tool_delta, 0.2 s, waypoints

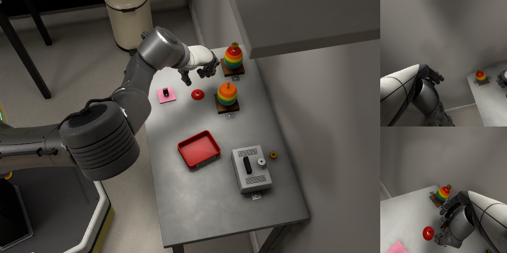R 8 878 672, 2 100 0, 85 -2 52, 46, tips 14 20 135, 26 82 136, 7 82 136, -11 43 71. L -77 657 852, 0 100 0, -88 0 -48, 104, tips 9 10 133, 25 -112 135, 6 -113 135, -11 -113 131. Base. Camera 969, -1 87 50, 100 1 0

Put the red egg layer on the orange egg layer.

R500499548500501485499t500500500i499500500m500500500r500500499 L500500500 B499500500
